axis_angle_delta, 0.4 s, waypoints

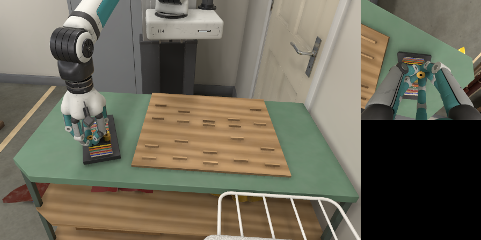R 723 -273 73, 0 0 -100, -61 -79 0, 13, tips 0 -15 146, 13 -7 146, 13 8 146, -6 13 146, -15 -1 146. Base. Camera 1319 -119 540, -81 12 -57, 12 99 3

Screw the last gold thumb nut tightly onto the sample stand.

position: 0.0 0.1 0.1; rotation: 0.00 0.01 -1.00 6.4; gripper: 0.0; thumb: 0.0 1.6 -0.9; index: -1.8 1.7 -1.4; middle: -2.3 -1.1 -1.4; ring: 0.5 -2.3 -1.4; little: 2.6 -0.7 -1.5
